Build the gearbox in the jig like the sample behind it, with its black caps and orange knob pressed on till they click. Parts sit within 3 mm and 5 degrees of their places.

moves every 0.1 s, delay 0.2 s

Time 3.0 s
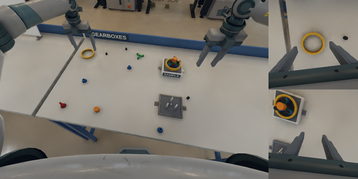C558 R586611356500600500600500498060e647546296 L420633409500600500600500498108e388555331

L500519499
L500515499
L500509499
hold
hold
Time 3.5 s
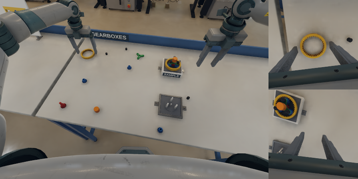C558 R586611356500600500600500498060e647546296 L420640410500600500600500498108e389559331

L500500498501500500472
hold
hold
L499499499
hold
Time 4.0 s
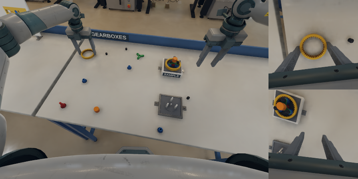C558 R586611356500600500600500498060e647546296 L420641409500600500600500498089e388559331

hold
hold
L500488499
L501475498
L505459495e498478500
L511450489500499500500
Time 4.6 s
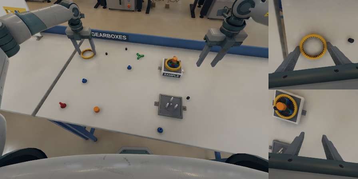C558 R586611356500600500600500498060e647546296 L420639409500600500600500498089e388558330

L525453479
L539464468
L550479459499499500500
L556489455
L559496453
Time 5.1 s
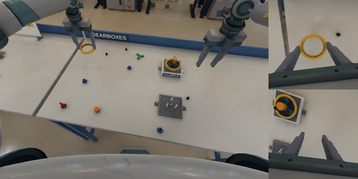C558 R586611356500600500600500498060e647547296 L428624403500600501600500499089e384550329

L560498452499499499500
L560500452
L560500452
Re498500502 L560500452499499500500e522493512
L560499452
